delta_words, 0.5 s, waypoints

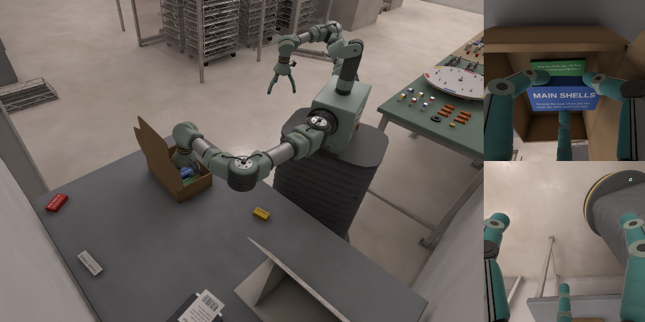R 249 798 1507, 0 100 0, 18 0 -98, 142, tips 0 -82 146, 71 41 147, -70 41 147. L -199 888 893, -14 99 10, -34 5 -94, 59, tips 0 35 145, 29 -13 145, -39 -22 147. Base. Camera 976, 3 67 74, 100 -5 0

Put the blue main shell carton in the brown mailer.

R near 1t500501501i500500500m500500500 L down 53 near 1 tipaway 0 open 1t500502500i501499500m499499500 B500500500
